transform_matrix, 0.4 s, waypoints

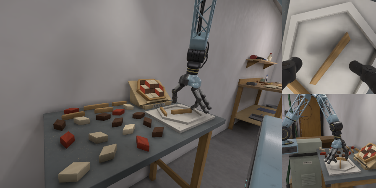R 504 -352 76, 11 -5 -99, -99 -13 -10, 86, tips 0 -62 176, 30 125 157, 0 48 177, -30 123 158. Base. Camera 183 343 295, 68 -69 -24, -70 -71 7
matrix: 0.126 -0.986 0.109 0.504 -0.990 -0.132 -0.054 -0.352 0.067 -0.101 -0.993 0.076; gripper: 0.086; thumb: 0.000 -0.062 0.176; index: 0.030 0.125 0.157; middle: 0.000 0.048 0.177; ring: -0.030 0.123 0.158
base: 0.000 0.000 0.000

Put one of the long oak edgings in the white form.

matrix: -0.293 -0.956 0.027 0.501 -0.956 0.293 -0.011 -0.354 0.003 -0.029 -1.000 0.072; gripper: 0.060; thumb: 0.000 -0.048 0.175; middle: 0.000 0.035 0.161; ring: -0.030 0.125 0.157
